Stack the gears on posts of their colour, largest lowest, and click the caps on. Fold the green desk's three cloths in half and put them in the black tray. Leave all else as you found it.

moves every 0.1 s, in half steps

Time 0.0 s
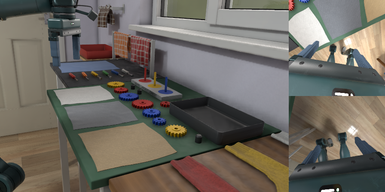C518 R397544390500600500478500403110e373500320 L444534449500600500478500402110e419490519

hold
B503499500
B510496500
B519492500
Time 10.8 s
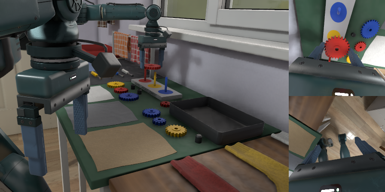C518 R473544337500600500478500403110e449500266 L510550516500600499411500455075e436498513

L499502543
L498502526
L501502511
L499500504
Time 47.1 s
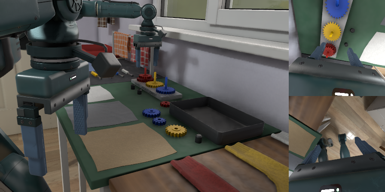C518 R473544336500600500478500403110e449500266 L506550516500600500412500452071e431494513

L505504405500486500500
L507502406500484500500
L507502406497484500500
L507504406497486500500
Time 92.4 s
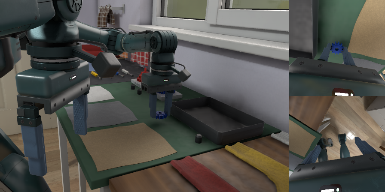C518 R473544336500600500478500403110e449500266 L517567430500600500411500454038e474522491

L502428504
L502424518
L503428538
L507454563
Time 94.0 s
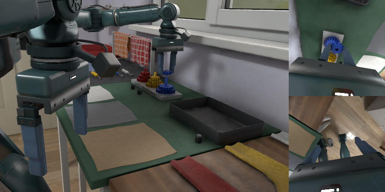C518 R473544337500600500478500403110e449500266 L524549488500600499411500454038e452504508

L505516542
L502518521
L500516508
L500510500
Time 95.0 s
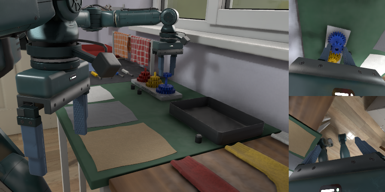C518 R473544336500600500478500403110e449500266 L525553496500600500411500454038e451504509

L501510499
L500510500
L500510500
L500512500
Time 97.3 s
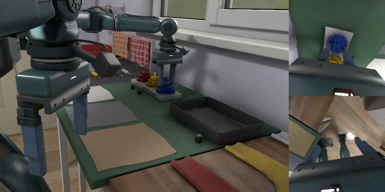C518 R473544336500600500478500403110e449500266 L525562496500600500411500454038e451505509

hold
hold
hold
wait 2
L500496500
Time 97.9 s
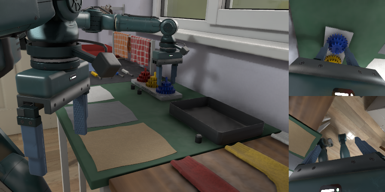C518 R473544336500600500478500403110e449500266 L525562496500600500411500454052e451505509

L500488500
L500478500
L500470500
L501462499
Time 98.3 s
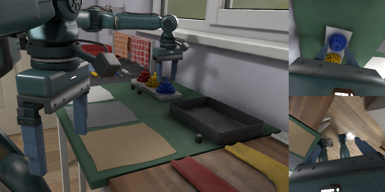C518 R473544336500600500478500403110e449500266 L525558496501600500411501454052e451504509

L501456493
L505462477
L508474459
L510488447
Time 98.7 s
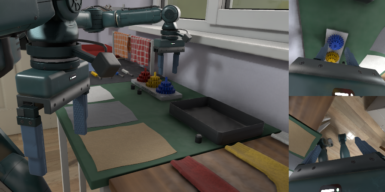C518 R473544336500600500478500403110e449500266 L526551493501600500411500454052e453505508

L510496441
L510500441
L510502441500498500500
L510502441500488500500
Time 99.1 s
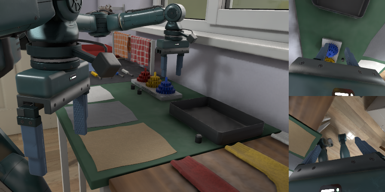C518 R473544336500600500478500403110e449500266 L528550479500600500411500454052e459509505

L510502439500476500497
L510502441500468500500
L510502441500466500500
L510502441500464500500
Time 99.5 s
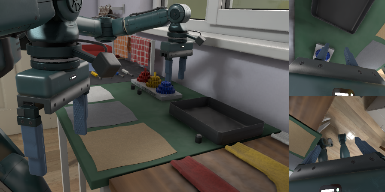C518 R473544337500600500478500403110e449500266 L530550466500600500423501436049e466513500

L510502441499464501497
L510502441499464501500
L510502441500462500500
L510502441500464500500e531504472
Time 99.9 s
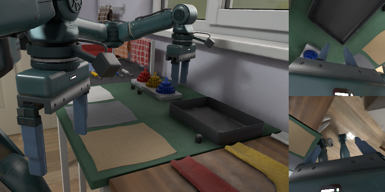C518 R473544336500600500478500403110e449500266 L533551453500600500444500417046e473517493

L510502441500464500497e528496475
L510502441500464500500e530500470
L510502439500464500500e531498469
L510502439500462500500e531492469
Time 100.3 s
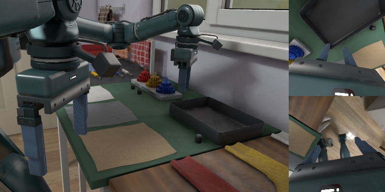C518 R473544337500600500478500403110e449500266 L534551442499600501465500406043e480516487

L510500441499464499496e528492469
L510500441499464499500e528494466
L510502441500464500500
L510502441500464500500
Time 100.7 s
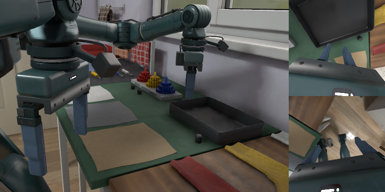C518 R473544337500600500478500403110e449500266 L537551429500600500491500400039e486515479

L510502441500464500500e525490463
L510502441500468500500e526488459
L510502441499472499500e525498455
L508508440499484499500e522504455
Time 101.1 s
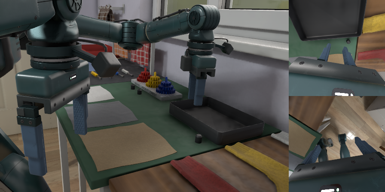C518 R473544336500600500478500403110e449500266 L539552415499600500519501402039e492514470

L510514444
L509526451
L507540463
L503552476
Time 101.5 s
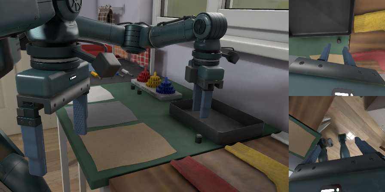C518 R473544336500600500478500403110e449500266 L541557404500600500521500402039e495516462

L501556487
L501554496
L500550500
L500540500
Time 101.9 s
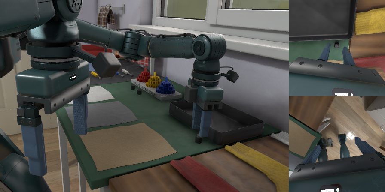C518 R473544337500600500478500403110e449500266 L541568403500600500521500402039e494522460

L500530500
L500522500
L500514500
L500506500
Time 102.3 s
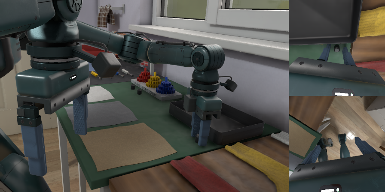C518 R473544336500600500478500403110e449500266 L541574403500600500521500402039e493524460

hold
hold
L500500500
L500500500500500500461
hold
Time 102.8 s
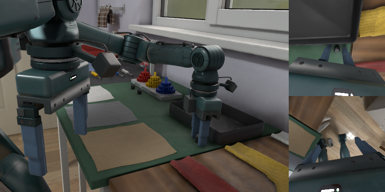C518 R473544336500600500478500403110e449500266 L541574403500600500521500402031e493524460

hold
hold
hold
hold
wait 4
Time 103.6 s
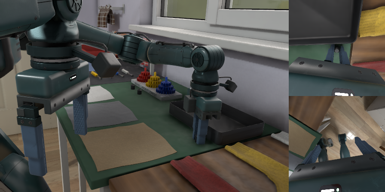C518 R473544336500600500478500403110e449500266 L541574403500600500521500402017e493524460

L500494500
L500486500
L500474500
L500466500
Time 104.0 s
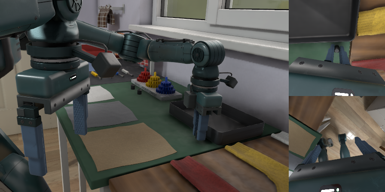C518 R473544336500600500478500403110e449500266 L541570403500600500521500402017e494523460

L500454500
L500446500
L501438501e508468500
L500434506e509462502
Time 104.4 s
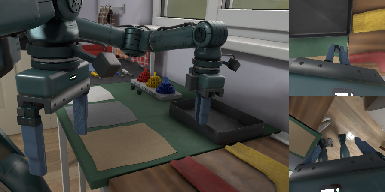C518 R473544336500600500478500403110e449500266 L541560403500600500521500402017e495518460

L497436519500506500500
L493448534501512501500e496468529
L493466553500522503500e487470545
L489482563499532501500e479476556
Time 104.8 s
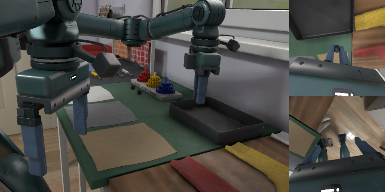C518 R473544336500600500478500403110e449500266 L540549411499600500509500400017e494511466

L488494567500536500500e474492555
L489500569500536500500e473500551
L489502569500536500500e470496551
L489500569500536500500
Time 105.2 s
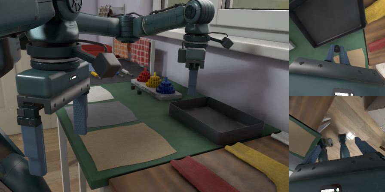C518 R473544336500600500478500403110e449500266 L537548424500600500485500401017e488509478

L489500569501536501500
L488500567501536501500
L488500567500536500500
L489500569500536500500
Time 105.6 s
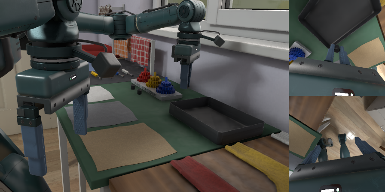C518 R473544336500600500478500403110e449500266 L535548441500600500456500410017e480508488

L489500569500536500500
L488500567500536500500
L486500569500536500500
L488500570501536501500
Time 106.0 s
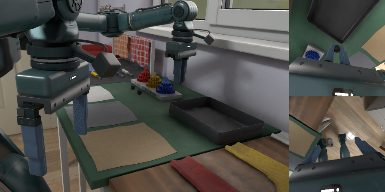C518 R473544336500600500478500403110e449500266 L532548456500600500433500426017e472507496

L489500569501536501500
L491500567500536500500
L489500569500536500500
L489500569500534500500
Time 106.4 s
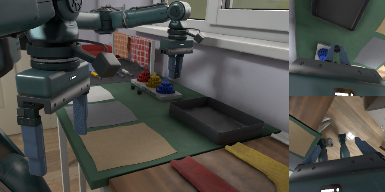C518 R473544336500600500478500403110e449500266 L530548469500600500418500443017e464505502

L488500567500524500500
L488500567500514500500
L488500567
L489500566
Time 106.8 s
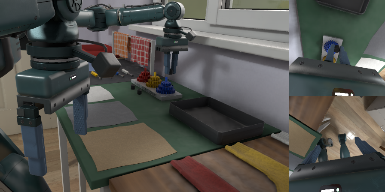C518 R473544336500600500478500403110e449500266 L527548485500600500411500454017e457503506

L489502563
L492504557
L494510540
L496518526
